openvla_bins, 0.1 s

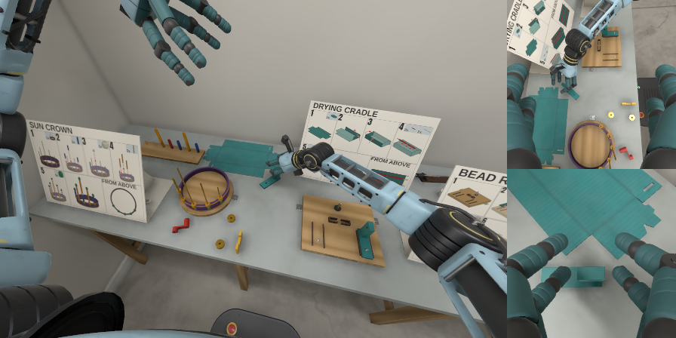R 89 -21 716, -43 6 90, 80 -44 41, 42, tips 19 -29 131, 19 29 131, -19 29 131, -19 -29 131. L -76 -196 298, 73 51 45, -19 79 -58, 112, tips 19 66 131, 19 -66 131, -19 -66 131, -19 66 131. Base. Camera 596, 0 -68 -74

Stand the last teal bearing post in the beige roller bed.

128 129 129 128 128 128 95 128 128 128 128 128 128 128 128 128 128 128 128 128 128 128 128 128 128 255 128 128 128 128 128 128 128 128 128 128 128 128 128 128 128
